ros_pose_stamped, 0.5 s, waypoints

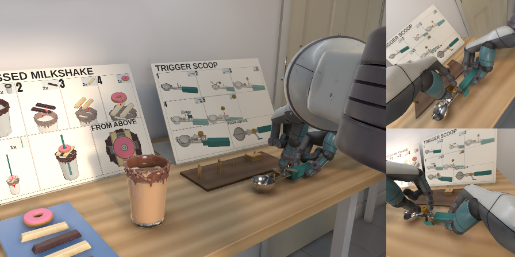R 679 133 18, 9 69 -71, 99 -13 0, 9, tips 24 37 153, 25 78 155, 9 55 78. L 684 215 65, 4 -2 -100, -90 43 -4, 0, tips 7 -46 154, 37 -71 155, 9 -56 87. Camera 223 967 396, 70 -66 -29, -68 -73 2
right_pose: {position: {x: 0.6792, y: 0.1327, z: 0.0179}, orientation: {x: -0.696, y: -0.610, z: -0.285, w: 0.250}}
right_gripper: {position: 0.0092}
right_thumb: {thumb_x: 0.0239, thumb_y: 0.0369, thumb_z: 0.1530}
right_index: {index_x: 0.0246, index_y: 0.0776, index_z: 0.1552}
right_middle: {middle_x: 0.0092, middle_y: 0.0554, middle_z: 0.0783}
left_pose: {position: {x: 0.6843, y: 0.2145, z: 0.0646}, orientation: {x: -0.531, y: 0.847, z: -0.017, w: 0.011}}
left_gripper: {position: 0.0000}
left_thumb: {thumb_x: 0.0071, thumb_y: -0.0456, thumb_z: 0.1536}
left_index: {index_x: 0.0369, index_y: -0.0706, index_z: 0.1554}
left_middle: {middle_x: 0.0089, middle_y: -0.0558, middle_z: 0.0867}

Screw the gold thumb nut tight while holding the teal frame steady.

right_pose: {position: {x: 0.6792, y: 0.1331, z: 0.0093}, orientation: {x: -0.698, y: -0.610, z: -0.280, w: 0.250}}
right_gripper: {position: 0.0000}
right_thumb: {thumb_x: 0.0209, thumb_y: 0.0489, thumb_z: 0.1500}
right_index: {index_x: 0.0253, index_y: 0.0645, index_z: 0.1509}
right_middle: {middle_x: 0.0092, middle_y: 0.0547, middle_z: 0.0789}
left_pose: {position: {x: 0.6860, y: 0.2150, z: 0.0626}, orientation: {x: -0.531, y: 0.847, z: -0.017, w: 0.011}}
left_gripper: {position: 0.0136}
left_thumb: {thumb_x: 0.0209, thumb_y: -0.0344, thumb_z: 0.1537}
left_index: {index_x: 0.0251, index_y: -0.0820, index_z: 0.1553}
left_middle: {middle_x: 0.0089, middle_y: -0.0558, middle_z: 0.0864}
